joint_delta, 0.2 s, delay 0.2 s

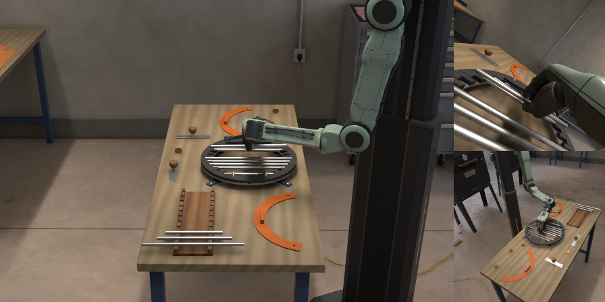R joints 75 2 87 -60 -70 81, 23 -516 68, -34 -25 -91, -73 -53 42, 6, tips 19 44 148, 31 69 150, 7 70 149, -13 52 68. Torso joints 803. Base. Camera 1795 726 1140, -71 -54 -45, -60 80 0

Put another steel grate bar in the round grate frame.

R496510458488501544494t503525490i498487495m500490495r500500500 B500500500
